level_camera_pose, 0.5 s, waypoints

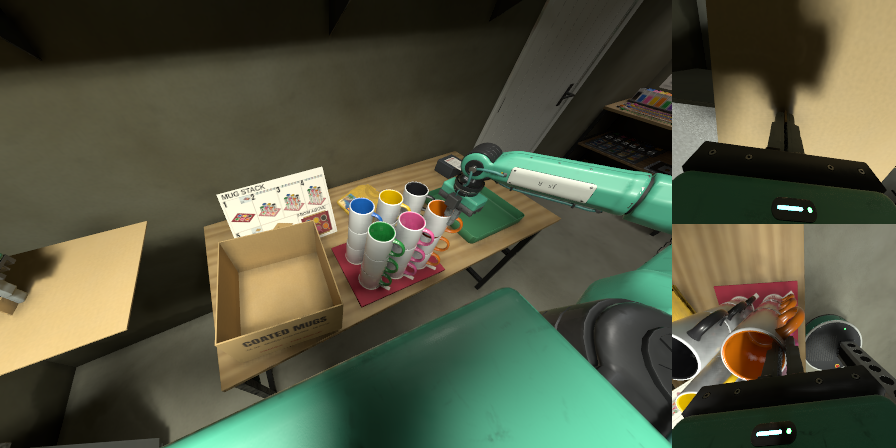R 351 509 475, 0 100 1, 51 1 -86, 7. L -663 446 195, 0 100 -1, 92 0 40, 2. Base. Head -22 48. Camera 804, 0 75 67, 100 0 0
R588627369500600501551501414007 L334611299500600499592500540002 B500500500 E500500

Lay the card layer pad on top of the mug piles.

R588630369500600501549501413022 L334611299500600499592500540000 E501500
